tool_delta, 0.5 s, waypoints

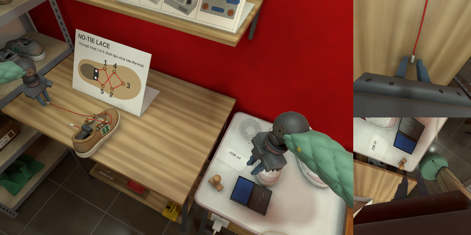R 242 732 370, -26 96 -5, 21 0 -98, 24. L -658 916 828, 1 100 -1, -42 0 -91, 24. Base. Camera 928, -1 79 62, 100 1 0

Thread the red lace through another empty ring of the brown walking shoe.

R500500500 L511500492500500500499 B500500500
